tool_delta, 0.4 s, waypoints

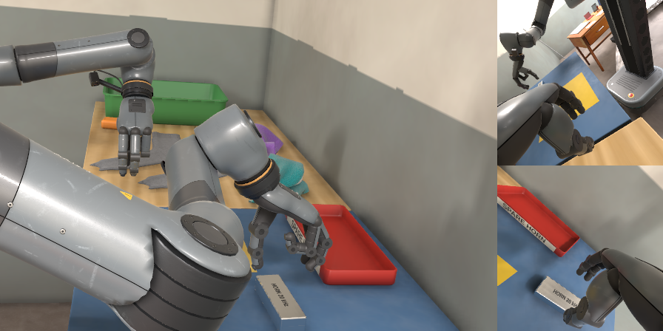R 93 410 843, 0 100 0, 96 0 27, 64, tips 17 7 123, 27 87 125, 6 87 125, -13 40 67. L -207 402 1199, 0 100 -1, -22 1 97, 44, tips 17 -17 123, 26 -77 124, 6 -77 124, -13 -40 67. Camera 494, 3 30 95, 100 -10 0

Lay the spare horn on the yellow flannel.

R498495564500500500499t500500500i500500500m500500500r500500500 L500500500500500500501t500500500i500501500m500500500r500501500
